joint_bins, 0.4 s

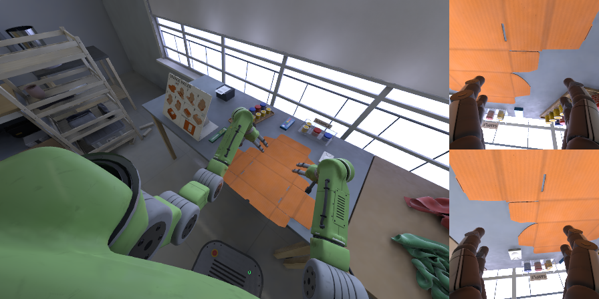R joints -1 -32 95 40 23 -90 -45, 575 -201 881, 44 -5 -89, 27 96 8, 126, tips 18 -74 147, 18 74 147, -18 74 147, -18 -74 147. L joints -3 21 25 68 46 -109 -69, 679 113 882, 39 -22 -90, 35 93 -8, 126, tips 18 74 147, 18 -74 147, -18 -74 147, -18 74 147. Torso joints 680. Base. Camera 102 31 1520, 56 26 -79, 41 -91 0

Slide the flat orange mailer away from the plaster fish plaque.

128 128 129 128 128 128 128 255 128 128 128 128 128 128 128 128 128 128 128 128 128 129 127 130 129 127 129 255 128 128 128 128 128 128 128 128 128 128 128 128 117 128 128 128
